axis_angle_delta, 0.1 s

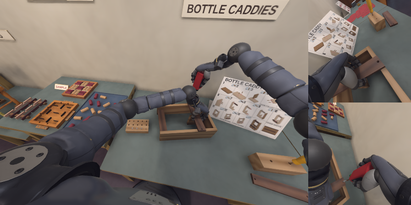R 678 -46 293, 0 1 -100, 49 87 1, 36, tips 16 21 124, 21 73 125, 4 71 125, -13 69 121, -27 68 109. L 559 -107 114, -8 -1 -100, -38 92 2, 40, tips 15 -19 124, 21 -74 126, 4 -74 126, -13 -74 122, -28 -69 109. Base. Head 20 47. Camera 126 27 652, 64 23 -73, 34 -94 0

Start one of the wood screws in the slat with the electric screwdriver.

right position: -0.1 0.0 0.8; rotation: -0.11 -0.86 -0.51 0.1; gripper: 2.1; thumb: 0.1 3.5 -1.2; index: -0.1 -2.1 -0.6; middle: 0.1 -1.2 -0.5; ring: 0.1 -0.5 -0.1; little: 0.0 0.0 0.0
left position: 0.0 0.0 -0.1; rotation: 0.96 0.08 0.26 0.2; gripper: 2.5; thumb: 0.0 -2.0 -0.5; index: 0.0 1.0 -0.2; middle: 0.0 0.7 -0.2; ring: 0.0 0.2 0.0; little: 0.0 0.0 0.0
base: 0.0 0.0 0.0
